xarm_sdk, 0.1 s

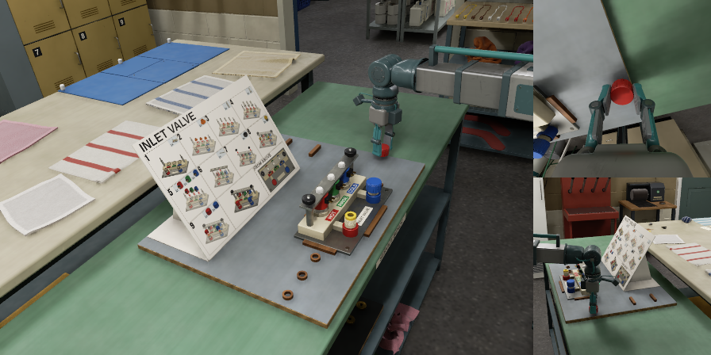R 652 -169 48, 0 0 -100, -32 -95 0, 34. Camera 288 939 709, 48 -69 -54, -85 -52 -9
arm.set_servo_cartesian([652.2, -168.6, 48.4, 179.9, 0.2, -18.8])
arm.set_gripper_position(305)

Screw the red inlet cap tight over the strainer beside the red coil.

arm.set_servo_cartesian([648.0, -145.6, 97.4, 179.9, 0.2, -3.3])
arm.set_gripper_position(213)
